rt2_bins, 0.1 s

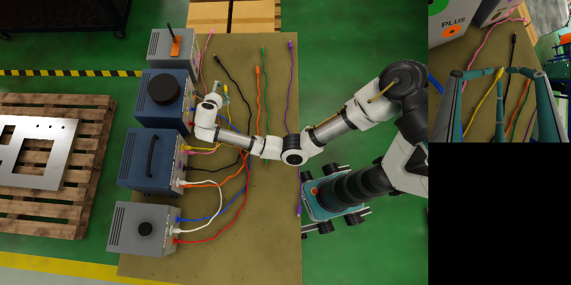R 472 -596 68, -30 -68 -67, -93 4 37, 34, tips 0 -23 200, 20 12 200, -20 12 200. Base. Camera 541 16 1089, 2 -34 -94, -96 27 -12

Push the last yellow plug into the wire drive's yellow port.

0 125 126 126 124 128 133 206 128 128 128 128 128 128 128 128 128 128 128 128
